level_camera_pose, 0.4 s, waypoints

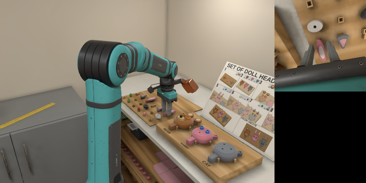R 128 630 1135, 0 100 0, -48 0 88, 34. Base. Camera 666, -1 41 91, 100 3 0
R532658534500600500452500588034 B500500500

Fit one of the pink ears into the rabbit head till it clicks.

R532658534500600500452500588027
